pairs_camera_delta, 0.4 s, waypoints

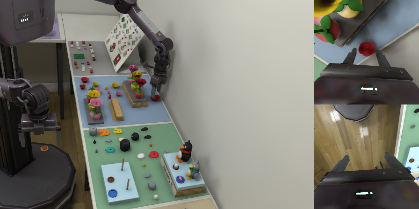R -427 138 1107, -16 79 59, 95 -3 30, 110. L -8 -66 1653, -16 79 59, 44 -47 76, 61. Base. Camera 975, 16 -79 -59

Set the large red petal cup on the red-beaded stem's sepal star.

R: position x=+0 y=+0 z=+0 | L: position x=-3 y=+21 z=+15 | base forward=+0 left=+0 turn_left=+0.0
